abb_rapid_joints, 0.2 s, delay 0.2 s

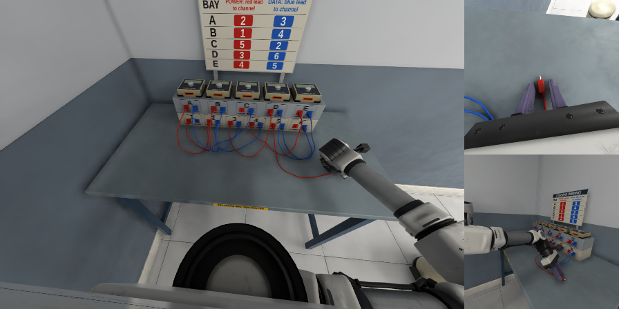R joints 96 95 -100 117 -131 76 90, 649 -398 20, 31 -56 -77, -88 -48 0, 28. Torso joints 607. Base. Head 5 50. Camera 247 7 544, 64 6 -77, 9 -100 0
MoveAbsJ [96.1,94.9,-100.1,116.5,-130.8,75.8,90.3], vmax, fine, tool0;
g_MoveTo 28.0;
Set_torso [606.7];
Set_base [0.0,0.0,0.0];
Set_head [5.0,49.9];

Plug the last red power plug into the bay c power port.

MoveAbsJ [96.0,94.5,-100.7,116.4,-131.6,75.6,90.6], vmax, fine, tool0;
g_MoveTo 0.0;
